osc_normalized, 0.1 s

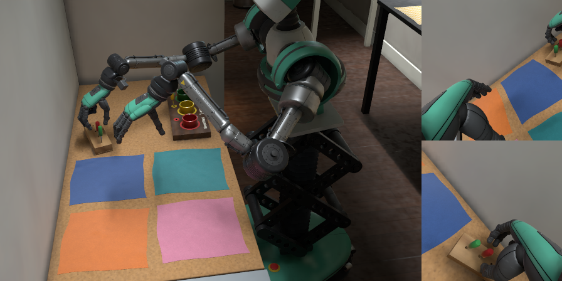R 695 -56 884, 0 -1 -100, 95 30 0, 40, tips 15 19 125, 24 74 125, 6 74 125, -10 40 66, -21 39 59. L 540 254 1026, 0 0 -100, -100 0 0, 96, tips 15 12 123, 21 -106 124, 4 -106 125, -12 -107 122, -28 -104 102. Base. Camera 500 1403 1763, -11 -82 -56, -99 15 -1

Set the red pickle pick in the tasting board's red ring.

[0.000, 0.000, 0.000, 0.000, 0.000, 0.000, 0.18, 0.000, 0.000, 0.000, 0.000, 0.000, 0.000, 0.000, 0.000, 0.000, 0.000, 0.000, 0.000, 0.000, 0.000, 0.000, 0.000, 0.000, 0.000, 0.000, 0.000, 0.000, -1.00, 0.000, 0.000, 0.000, 0.000, 0.000, 0.000, 0.000, 0.000, 0.000, 0.000, 0.000, 0.000, 0.000, 0.000, 0.000, 0.000, 0.000, 0.000]
